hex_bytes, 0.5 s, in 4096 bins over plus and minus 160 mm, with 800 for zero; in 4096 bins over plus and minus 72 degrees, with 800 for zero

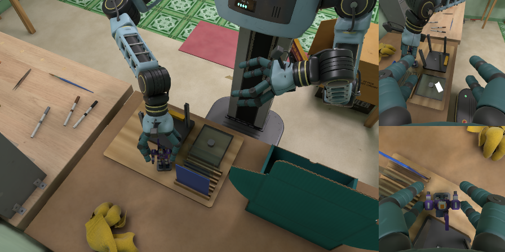R -106 756 394, 1 87 -50, -100 0 -2, 54, tips 18 -35 131, 19 35 131, -19 38 131, -19 -38 131. L 122 584 507, -85 47 23, 27 0 96, 83, tips 19 50 131, 19 -50 131, -19 -50 131, -19 50 131. Base. Camera 870, -3 84 54, 100 3 0

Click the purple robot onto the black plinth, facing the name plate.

9498035CD8008008008338008008008008008008007E380A80081A80B8008008008008008003FC800800800800800800800800800800800800800800800
